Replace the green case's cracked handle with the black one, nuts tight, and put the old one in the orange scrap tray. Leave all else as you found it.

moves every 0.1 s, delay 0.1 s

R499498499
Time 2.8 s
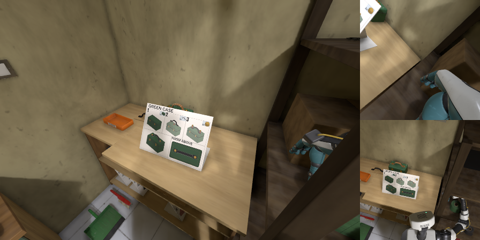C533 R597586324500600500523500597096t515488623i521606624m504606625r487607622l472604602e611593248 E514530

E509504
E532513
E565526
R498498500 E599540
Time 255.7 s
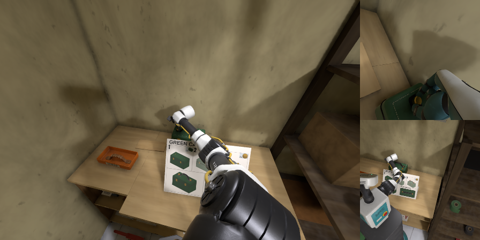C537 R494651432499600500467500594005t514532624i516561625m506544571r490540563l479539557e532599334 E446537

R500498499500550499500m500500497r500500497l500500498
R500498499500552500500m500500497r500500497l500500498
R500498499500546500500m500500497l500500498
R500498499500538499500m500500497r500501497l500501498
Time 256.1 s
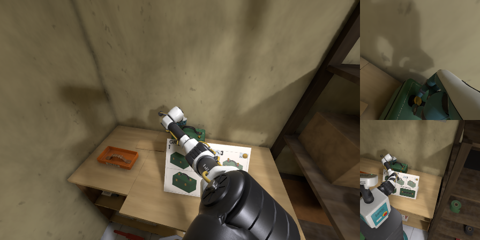C537 R494651433499600500531500595005t514532624i516560625m506544567r491540559l479539554e519603332 E446537

R500498499500530499500
R501498499500527499500t504515495m500500497l500501499
R501498498500519500500
R500497498t505516495i501489496m500501498r499501499l500501499
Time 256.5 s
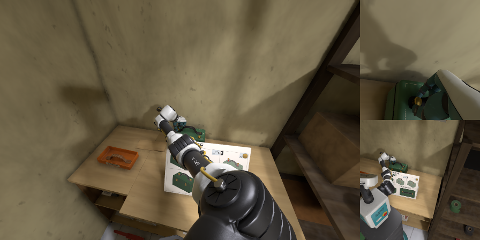C537 R494651433500600500566500575006t513531624i516560625m506544564r491541557l479540552e503595336 E446537

R500498498500502500500
hold
Rr500502499l500501499
hold
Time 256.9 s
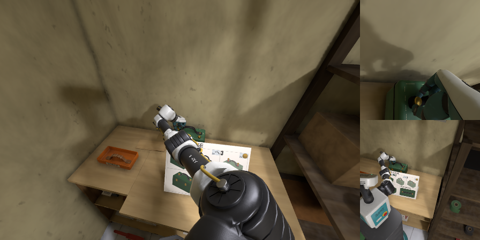C537 R494651433500600500569500572006t514532624i516560625m506545563r490542556l478541551e499591337 E446537

Rt502509498i501493498r500501500
Rt500502500i500499500r500499500l500499501
R501497498500496500500t500498500i500502500
R501498498500486500500t500496500i499504500r500499500
R501498498500478500500t501495500i500505500m500500502r500499502l501500501
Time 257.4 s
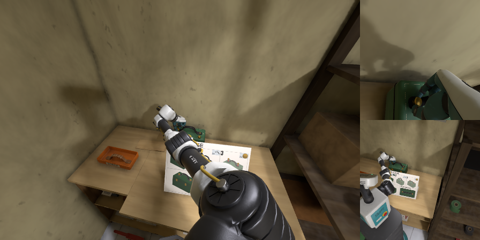C537 R494651433500600500567500574009t514530625i515562625m506545563r490542556l478541552e499591336 E446537

R501498497500473500500i499505500m500501504l501499504
R501497497500468501500i500503500m500499505r500499506l501499503
R500498497500459501500t501500500m500498508r500499504l501498503
R500497498500452500500l501498503
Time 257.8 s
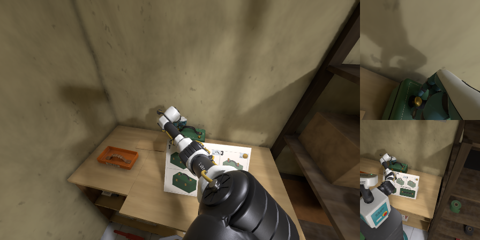C537 R494651432500600500534500594016t515526625i515567625m506545567r490541560l478540555e513601333 E446537

R500497498500449500500m500501503r500500502
R500497498500451501500m500500502r500500502l500500502
R500498498500455501500m500500502r500500502
R500497499501460501500m500500502r500500502l500500501
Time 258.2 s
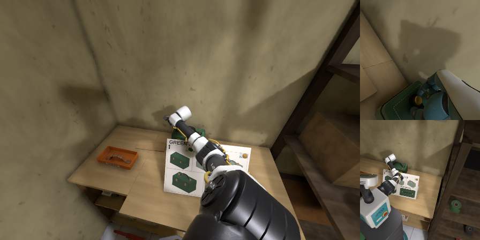C537 R494651432501600500470501595015t515526625i515567625m506544572r490540563l479538557e529601333 E446537

R500497499501473501500m500500502r500500502l500500502
Rr500500502
R500498498500497501500
hold
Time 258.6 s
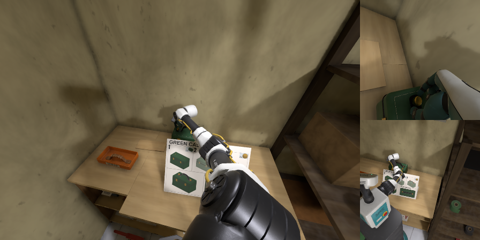C537 R494651432500600501442500581014t515526625i515567625m506543574r490540565l479538559e532597336 E446537

hold
Rt500506500i500495500
R501498498499501500500
Rt500506500i500495500
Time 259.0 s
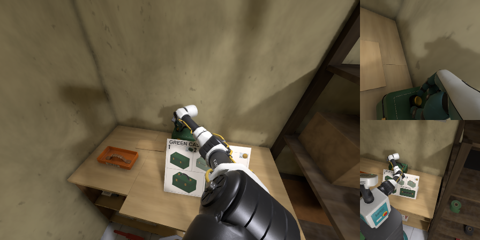C537 R494651432500600501442499581011t515529625i515565626m506543574r490540566l479538560e532597336 E446537

R500498498t500506500i501494500
Rt500504499i501495499m500500499
R500498498500503500500t500509497i501491497m500500497r500500498l500501498
R500499498500515500500t501515495i502486495r500500497l501500497
R500498498500528500500t501515495i502486495m500500497l501501497
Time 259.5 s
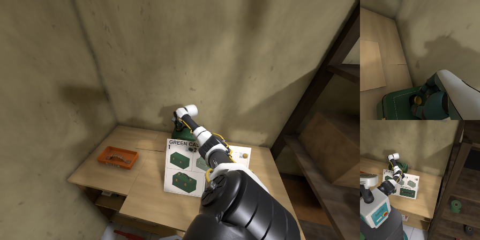C537 R494651432500600500443500582007t515531625i516562626m507543574r490540565l478539559e532596336 E446537

R499498498501537500500t502516495i502485495m500500497r500500497l501501497
R499498498500544499500m500500497r500500497
R500498499500549499500m500500497l500500498
R500498499500551500500m500500497r500500497l500500498
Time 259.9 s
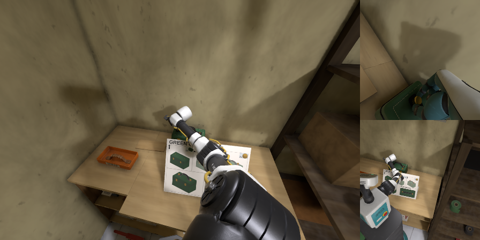C537 R494651432499600500484500599005t514533624i515561625m507544570r490540561l479540555e528602333 E446537

R500498499501548500500
R500498499500540499500t504515495i502487496m500500497r500501497l500501498
R500497499500532499500
R501497499500528499500t506516495i502488496m500500497l500501498
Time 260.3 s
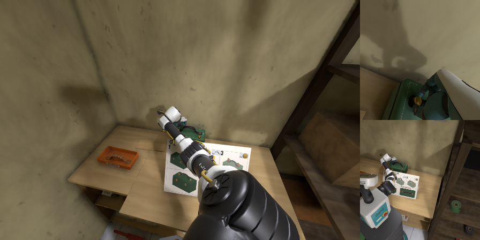C537 R494651433499600500545500589005t513532624i516560625m507544567r490540559l479540553e511600333 E446537

R500497499500522499500r499501499
R500497498500512499500
Rm500501498r499501499l500501499
hold
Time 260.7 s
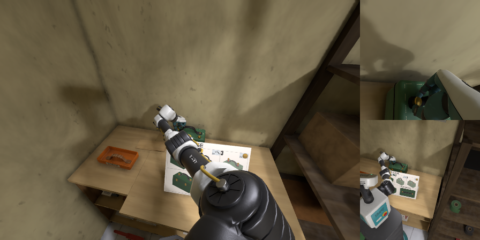C537 R494651433500600500569500572005t514532624i516560625m507544564r490542557l478541551e499591337 E446537

hold
Rt503508498i501494498m500500501
R500497498500498501500t499500500i500500501m500499501l500499500
R500497499500489501500t500498500i500502500
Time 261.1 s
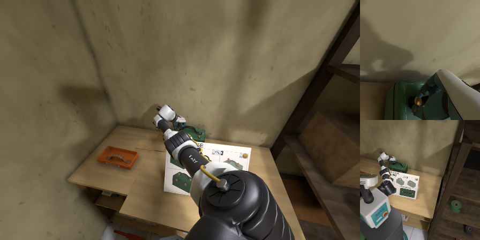C537 R494651433500600500569500572006t514531624i516560625m507545562r490542556l478542551e499591336 E446537

R501498498500480500500t500496500i500504500
R501498497500474500500t501495500i500505499m500500502r500500502l501500501
R501498497500470500500i499505500m500498504r501497503l501499503
R501497498500462500500t501498500m499499507r500499506l501498504
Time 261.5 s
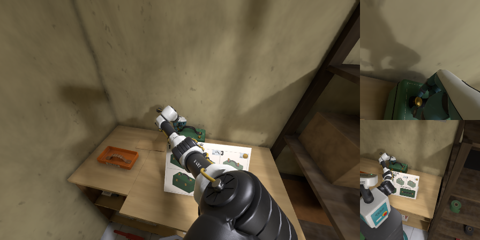C537 R494651433500600500552500585012t514528625i516564625m507544564r490542557l478541551e508599334 E446537

R501498498500454500500t501500500m499500506r500499504l501498505
R500497498500449501500m499502505r500500503l500500504
R500497498500450501500m500501504r500500502l500500502
R500497498500454501500m500500502r500500502l500500502
